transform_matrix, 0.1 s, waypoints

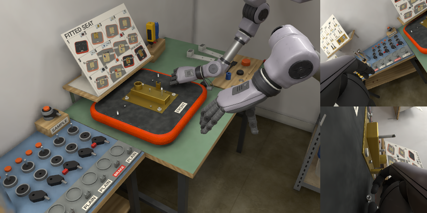R 243 -350 64, 14 -77 -62, 97 -2 25, 6, tips 16 31 109, 22 61 109, 5 44 74, -11 40 66, -27 38 60. L 475 325 399, 6 7 -100, -74 67 0, 96, tips 15 12 123, 26 -105 124, 5 -106 125, -16 -106 122, -40 -102 103. Base. Camera 863 733 893, -35 -70 -62, -89 46 -3
right matrix: 0.203 0.968 0.144 0.243 0.639 -0.019 -0.769 -0.350 -0.742 0.248 -0.623 0.064; gripper: 0.006; thumb: 0.016 0.031 0.109; index: 0.022 0.061 0.109; middle: 0.005 0.044 0.074; ring: -0.011 0.040 0.066; little: -0.027 0.038 0.060
left matrix: -0.666 -0.743 0.058 0.475 -0.741 0.669 0.065 0.325 -0.088 0.000 -0.996 0.399; gripper: 0.096; thumb: 0.015 0.012 0.123; index: 0.026 -0.105 0.124; middle: 0.005 -0.106 0.125; ring: -0.016 -0.106 0.122; little: -0.040 -0.102 0.103
base: 0.000 0.000 0.000

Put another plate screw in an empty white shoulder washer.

right matrix: 0.203 0.969 0.144 0.242 0.630 -0.017 -0.776 -0.350 -0.749 0.248 -0.614 0.055; gripper: 0.007; index: 0.022 0.061 0.110; middle: 0.005 0.044 0.073; ring: -0.012 0.040 0.066
left matrix: -0.669 -0.741 0.056 0.475 -0.739 0.671 0.059 0.325 -0.081 -0.002 -0.997 0.399
base: 0.000 0.000 0.001
